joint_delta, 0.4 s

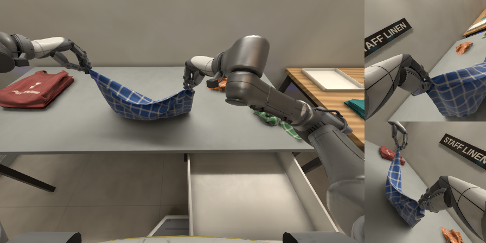R joints 55 42 -40 137 42 -82 49, 566 -27 1071, 26 21 -94, 73 59 34, 0, tips 18 47 135, 28 57 137, 6 52 134, -12 51 132. L joints 67 101 -65 120 91 -22 13, 639 378 1106, 36 -21 -91, -78 47 -42, 0, tips 18 -44 133, 25 -60 135, 6 -59 135, -11 -55 131. Torso joints 671. Base. Head 0 49. Camera 133 2 1367, 66 0 -75, 0 -100 0

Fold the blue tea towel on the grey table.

R490560583525542536482500t502519492i495485494m500498499r500501500 L457535530581198533820500t501487495i498509496m500505498r500500500 E500500
